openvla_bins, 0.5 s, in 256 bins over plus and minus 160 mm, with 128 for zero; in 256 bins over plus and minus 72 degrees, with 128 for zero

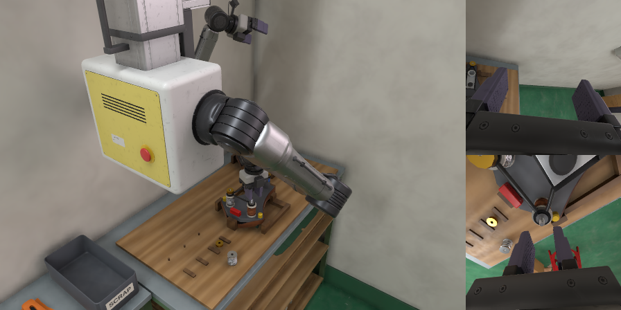R 76 143 1312, 1 86 51, 89 -24 39, 30. L 88 -460 1332, 84 13 53, 54 -8 -84, 94. Base. Camera 972, -1 -86 -51

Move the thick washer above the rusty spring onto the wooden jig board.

128 139 134 128 128 128 81 128 128 128 128 128 128 255 128 128 128
